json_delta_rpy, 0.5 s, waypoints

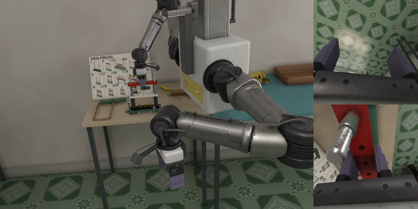R 180 -539 944, 0 0 -100, 27 96 0, 32. L 341 421 1050, 0 0 -100, 0 -100 0, 94. Base. Camera 545 1091 1628, -23 -86 -45, -95 30 -8

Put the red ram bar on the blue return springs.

{"right": {"position": {"x": 0.3, "y": -1.0, "z": -2.3}, "rotation": {"roll": -0.1, "pitch": 0.0, "yaw": -0.1}, "grip": 0.50}, "left": {"position": {"x": -0.3, "y": -1.0, "z": -0.4}}, "base": {"forward": -0.1, "left": 0.0, "turn_left": 0.0}}
